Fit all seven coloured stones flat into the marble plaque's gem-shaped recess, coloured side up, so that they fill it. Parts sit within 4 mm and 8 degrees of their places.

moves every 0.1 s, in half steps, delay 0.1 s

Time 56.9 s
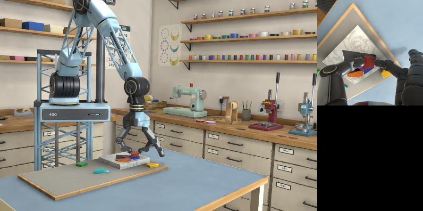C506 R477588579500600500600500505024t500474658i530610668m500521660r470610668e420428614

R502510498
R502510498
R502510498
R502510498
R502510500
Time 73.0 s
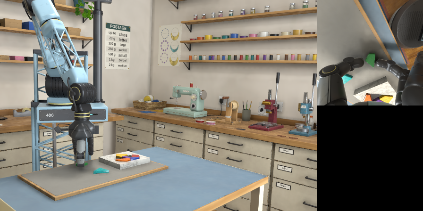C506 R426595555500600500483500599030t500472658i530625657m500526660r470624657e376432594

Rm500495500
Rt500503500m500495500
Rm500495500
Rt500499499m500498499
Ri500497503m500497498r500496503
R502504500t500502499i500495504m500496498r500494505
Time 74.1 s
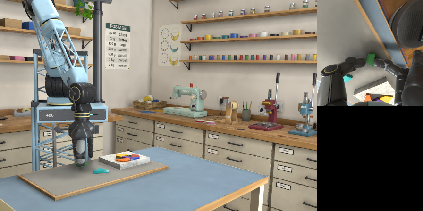C506 R426595555500600500483500599019t500476658i530617664m500519660r470614666e376432594

hold
R502504502i500498501
hold
R502504502
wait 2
R502498502
R502488502
R502476500
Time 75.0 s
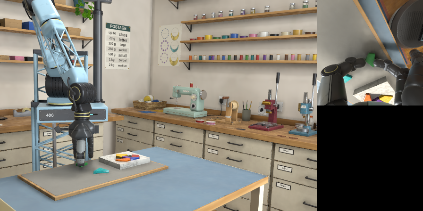C506 R426595556500600500483500599019t500476658i530612667m500519660r470612667e376432595

R504468500500502500500
R512464505500512500500
R523464510500524502500
R537470515502536502500
R547478519502548500500
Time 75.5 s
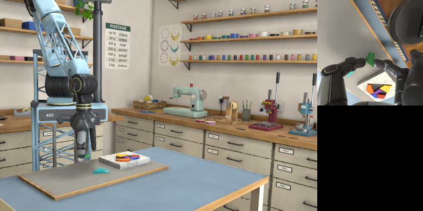C506 R428586557500600499492501600019t500476658i530612667m500519660r470612667e375427601

R556490526500558500500
R562498530500566500500
R564504530502566500500
R558504526502564500500
R554504524500560500500
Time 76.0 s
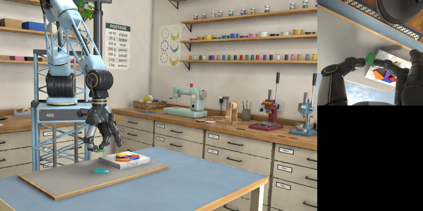C506 R443583564500600500545500589019t500476658i530612667m500519660r470612667e389424607

R552504522500556500500
R549504519500552500500
R545504517502548500500
R541504517502544498500
R537504513500542498500
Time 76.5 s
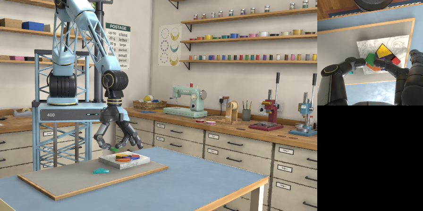C506 R456582571499600500584501555019t500476658i530612667m500519660r470612667e402423612

R533504510500538500500
R529504508502534500500
R524504506502530500500
R520504505500526498500
R521504507500522498500
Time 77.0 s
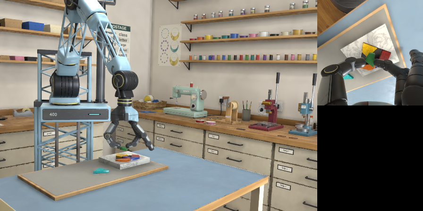C506 R465582575499600500597500522019t500476658i530612667m500519660r470612667e409424614

R521504509500520500500
R519504509500516502500
R517504507500514500500
R512514501500510500500
R506524500500506500500
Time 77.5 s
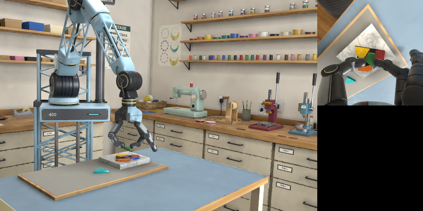C506 R469583577500600500600500505019t500476658i530612667m500519660r470612667e413424617

R504528498
R504522500
R502514498
R502510498
hold
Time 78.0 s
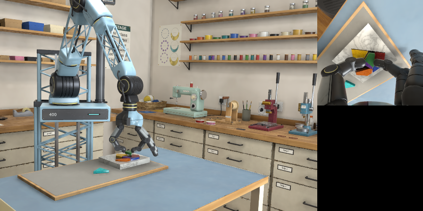C506 R470587577500600500600500502019t500476658i530612667m500519660r470612667e416426614

hold
R502504498
hold
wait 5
R500502496
hold
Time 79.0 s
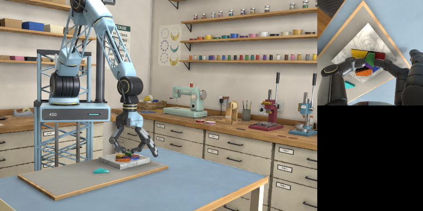C506 R470588577500600500600500502019t500476658i530612667m500519660r470612667e416427614

hold
hold
R502504498500502500500
R500506496
hold
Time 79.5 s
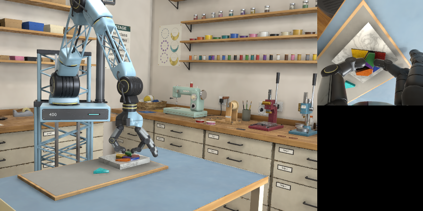C506 R470588577500600500600500501019t500476658i530612667m500519660r470612667e416427614

R500506498
R502508498
R502512498
R502512498
R502512498
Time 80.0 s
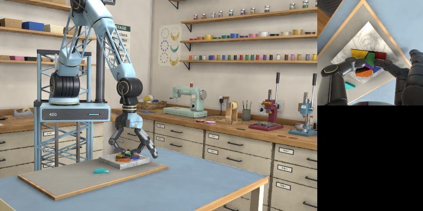C506 R470590577500600500600500501019t500476658i530612667m500519660r470612667e417427613

hold
hold
R500502500500502500500
R500504500m500498500
Rt500501500m500499500
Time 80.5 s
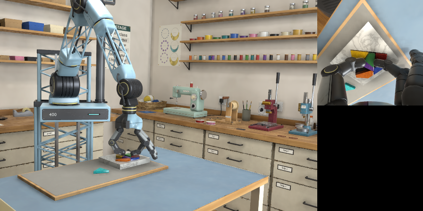C506 R470590577500600500600500500019t500476658i530612667m500519660r470612667e417428613

Rt500499500m500501500
hold
Rt500498500m500502500
Rt500497500i500504497m500504500r500504497
Ri500507495m500504500r500507495
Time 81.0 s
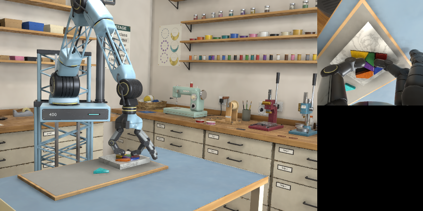C506 R470590577500600500600500500021t500475658i530612667m500520661r470612667e418428613

Ri500506496
Ri500504497
Ri500504497r500504497
Rt500501500i500504497r500504496
hold
Rt500501500r500502498
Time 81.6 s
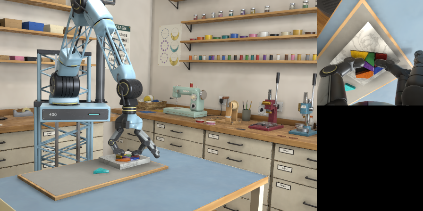C506 R470590577500600500600500500026t500474658i530621660m500523661r470620660e418428613

hold
hold
R502498498
R502492498
R502484498i500501499r500501499
R500480496t500499500i500502498m500502500r500502499
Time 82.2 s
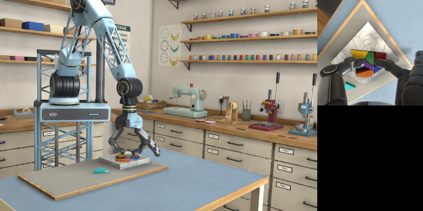C506 R470589577500600500600500500026t500474658i530622659m500523661r470622659e417427613

R493474484502504500500t500495500m500505500
R488470469502506500500t500492500m500508500r500501499
R479480451500510500500t500490500i500501499m500509499
R469496436500514502500
R464504420500518502500
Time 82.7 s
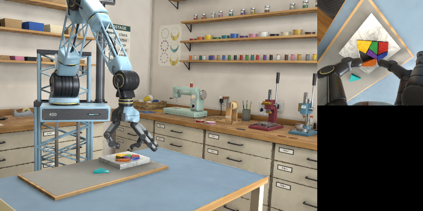C506 R466582569500600500600500494042t500467658i530624657m500532660r470621660e412425614

R458506409500520500500t500498500r500503497
R458504409500520500500r500503497
R458504417500520500500r500503497
R467508428500518500500r500503497
R474514444500514500500r500503497
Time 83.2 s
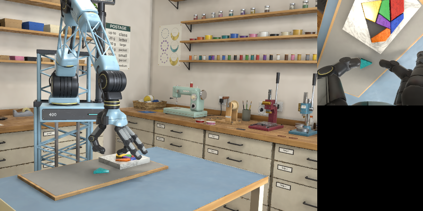C506 R455583547500600501597500476047t500463658i530624657m500534660r470618663e407429605

R485526461498508500500r500503497
R494534476498504500500
R501530492
R506522502498502502500
R511512509r500506495
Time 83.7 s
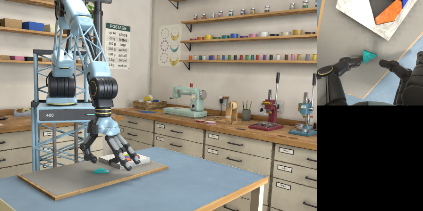C506 R450589538501600501596500471047t500463658i530624657m500534660r470616665e408434600

R513508509
hold
Rr500505496
Rr500505496
Rr500505496
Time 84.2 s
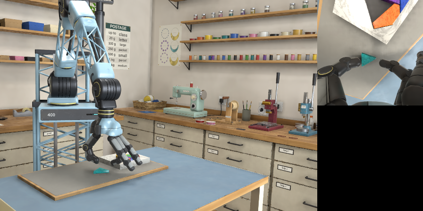C506 R452590540500600500595500470047t500463658i530624657m500534660r470620662e409434600

Rr500504496
hold
R500506494
R500506494
hold
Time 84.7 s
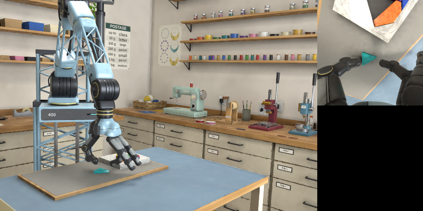C506 R451590539500600500595500470047t500463658i530624657m500534660r470624657e408435598

R502504500
hold
hold
R506512506
R506524506
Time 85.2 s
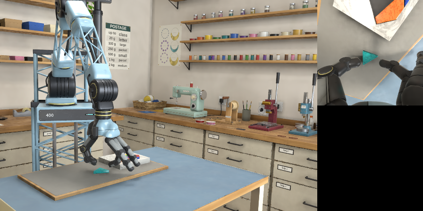C506 R450591538500600500595500470047t500463658i530624657m500534660r470624657e409435599

R506526502
R502522496
R500514496
R500512496
hold
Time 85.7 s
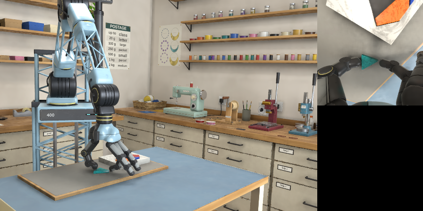C506 R450595539500600500595500470047t500463658i530624657m500534660r470624657e411437597

hold
Rt500501500m500499500
Rt500504500m500495500
hold
Rm500495500
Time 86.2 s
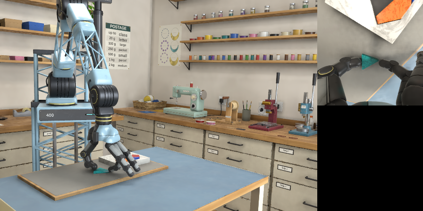C506 R450596538500600500595500470043t500465658i530624657m500532660r470624657e411437597

Rt500504500m500495500
Rt500506500m500501500
Rt500501500m500499500
Rt500502499i500496504m500497499r500495504
Rt500500499i500495505r500494505
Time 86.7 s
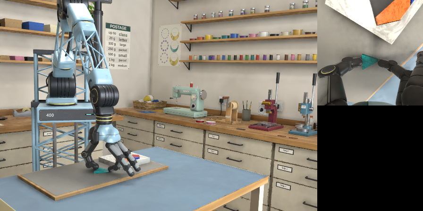C506 R450595539500600500595500470038t500468658i530624657m500530660r470624657e411437597

Rt500501499i500493506m500496499r500494505
Rr500494504
Rr500494505
Ri500496503r500495504
Ri500495503r500496503
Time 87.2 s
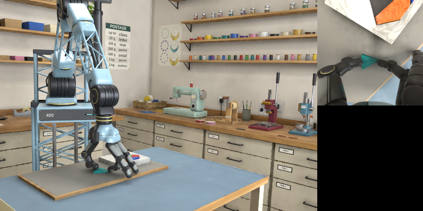C506 R450595539500600500595500470038t500468658i530617663m500529660r470615664e411437597

hold
R502504502
R504502504
R504502504
hold
hold
